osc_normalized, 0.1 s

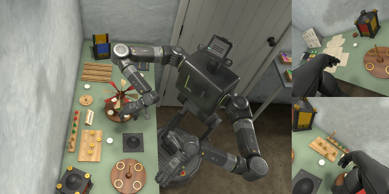R 409 -161 228, 1 0 -100, 75 -66 1, 54, tips 15 12 124, 23 82 125, 6 81 125, -10 40 66, -22 39 60. L 485 205 285, 0 0 -100, -100 0 0, 96, tips 15 12 123, 21 -106 124, 4 -106 125, -13 -107 122, -28 -104 102. Base. Camera 939 374 1521, -45 -37 -81, -74 67 10

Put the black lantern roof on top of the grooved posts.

[-0.001, 0.095, -0.110, -0.003, 0.003, 0.015, -0.12, 0.000, 0.000, 0.000, 0.000, 0.000, 0.000, 0.000, 0.000, 0.000, 0.000, 0.000, 0.000, 0.000, 0.000, 0.000, 0.000, 0.002, 0.000, 0.000, 0.000, 0.000, -1.00, 0.000, 0.000, 0.000, 0.000, 0.000, 0.000, 0.000, 0.000, 0.000, 0.000, 0.000, 0.000, 0.000, 0.000, 0.000, 0.000, 0.000, 0.000]
